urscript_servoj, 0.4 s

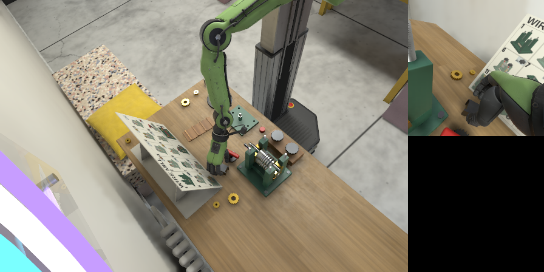R joints -55 68 75 -19 131, 183 -659 49, 13 6 -99, 34 -94 -2, 43, tips 15 18 124, 21 76 125, 4 76 125, -13 77 121. Torso joints 886. Base. Camera 547 -910 1071, -45 24 -86, 63 76 -11
servoj([-0.9526, 1.1868, 1.3111, -0.3279, 2.2868])
rq_move(140)
set_thumb([0.015, 0.018, 0.124])
set_index([0.021, 0.076, 0.125])
set_middle([0.004, 0.076, 0.125])
set_ring([-0.013, 0.077, 0.121])
set_torso([0.886])
set_base([0.000, 0.000, 0.0000])

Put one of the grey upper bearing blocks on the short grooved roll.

servoj([-0.8184, 1.0666, 1.2199, -0.2802, 2.1249])
rq_move(139)
set_thumb([0.015, 0.017, 0.124])
set_middle([0.004, 0.076, 0.126])
set_base([0.000, 0.000, 0.0002])
